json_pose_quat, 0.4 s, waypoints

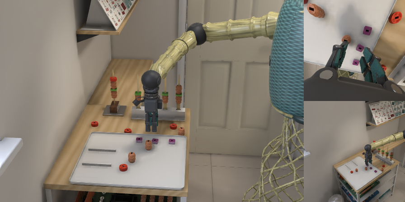R 698 109 115, -1 0 -100, 13 -99 0, 46. Base. Camera 287 1757 1049, 22 -88 -43, -97 -24 0
{"arm": {"position": [0.698, 0.109, 0.115], "rotation": [0.001, 0.998, 0.063, -0.005], "gripper": 0.046}, "base": [0.000, 0.000, 0.000]}

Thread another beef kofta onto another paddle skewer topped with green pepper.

{"arm": {"position": [0.706, 0.148, 0.085], "rotation": [-0.003, 0.996, 0.087, -0.001]}}
